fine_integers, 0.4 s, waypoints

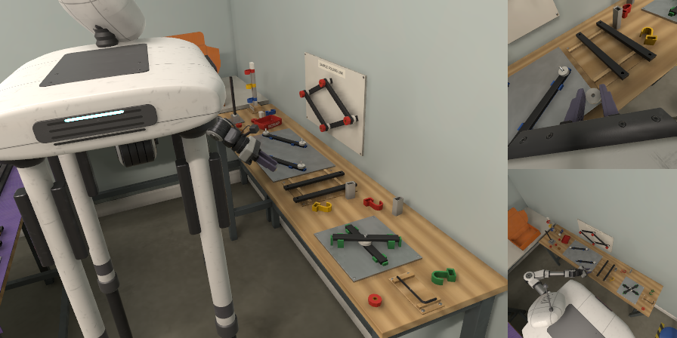R 322 -428 65, -28 -72 -64, -93 35 1, 27. Base. Camera -902 -111 723, 87 -18 -47, -24 -97 -9
32226,-42779,6450,13327,-19218,6172,2690,0,0,0

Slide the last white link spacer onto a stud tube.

47119,-41138,6485,16764,-17085,7806,0,26,6,-1
